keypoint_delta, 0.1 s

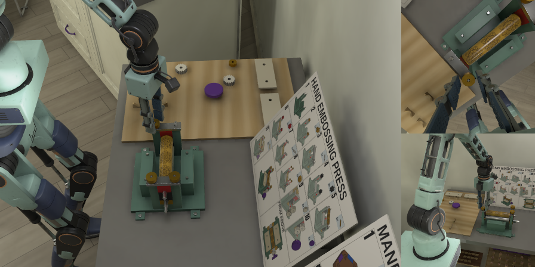R -149 892 820, 1 100 0, -39 0 -92, 36. Base. Camera 1046, -3 76 65, 100 3 0

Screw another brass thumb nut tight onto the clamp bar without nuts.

R499500499475500505526500496 B500500500
